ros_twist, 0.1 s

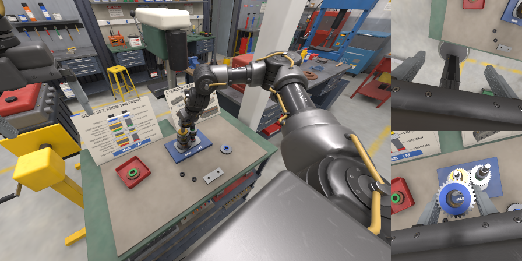R 603 -326 268, 49 0 -87, 1 -100 0, 58. L 454 56 555, 0 0 -100, 0 -100 0, 110. Base. Head -35 43. Camera 118 -48 724, 60 -42 -68, -57 -82 0

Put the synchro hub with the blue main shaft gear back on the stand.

right_twist: {linear: {x: 0.129, y: -0.007, z: -0.019}, angular: {x: 0.01, y: 0.02, z: -0.08}}
right_gripper: {position: 0.048}
left_twist: {linear: {x: 0.000, y: 0.000, z: 0.000}, angular: {x: 0.00, y: 0.00, z: 0.00}}
left_gripper: {position: 0.110}
cmd_vel: {linear: {x: 0.000, y: 0.000}, angular: {z: 0.00}}
head: {pan: 0.00, tilt: 0.00}
